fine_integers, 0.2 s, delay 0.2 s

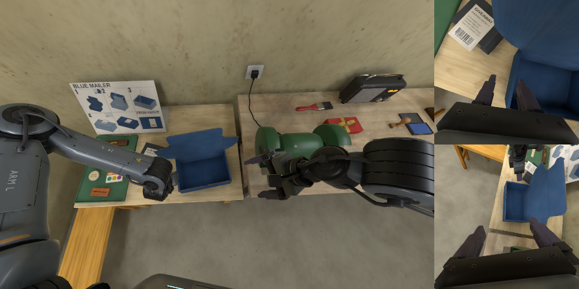R 339 -91 369, 1 52 -85, 80 51 32, 94. L 344 246 136, 39 16 -91, 40 -92 0, 46. Base. Camera 219 10 832, 41 7 -91, 16 -99 0
33950,-9085,36938,-12528,-25209,-7166,9400,34390,24600,13636,-29286,-6075,-6428,4575,0,0,0

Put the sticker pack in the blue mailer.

33964,-9081,36924,-12529,-25214,-7154,9400,33764,34228,13518,-27071,-11110,-5946,7365,-3,7,2
